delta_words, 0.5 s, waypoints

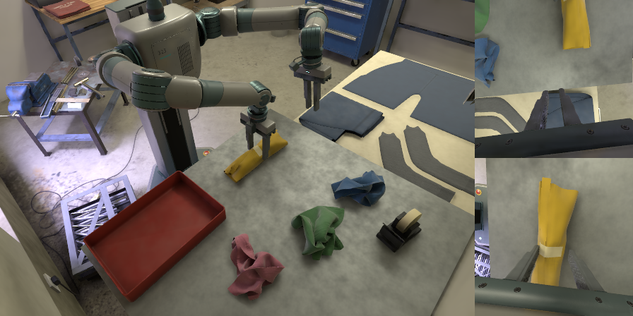R 35 833 806, 0 100 0, 69 0 -72, 66. L 251 730 935, 12 99 -12, -69 17 70, 24. Base. Camera 887, -4 73 68, 100 5 0

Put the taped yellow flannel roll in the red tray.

R down 12 tipaway 0 L tipaway 0 B500500500
